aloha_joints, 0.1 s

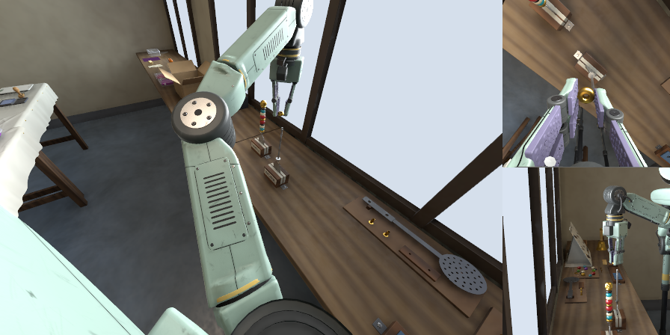R joints -56 112 75 59 77 114 159, 768 234 1072, 0 0 -100, 20 -98 0, 20. Torso joints 602. Base. Camera 228 41 1337, 64 36 -68, 49 -87 0
[-0.969, 1.960, 1.307, 1.032, 1.349, 1.988, 2.779, 0.16, 0.602, 0.000, 0.000, 0.000]

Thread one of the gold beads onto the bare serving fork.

[-1.027, 1.949, 1.279, 1.158, 1.318, 1.979, 2.701, 0.12, 0.602, 0.000, 0.000, 0.000]
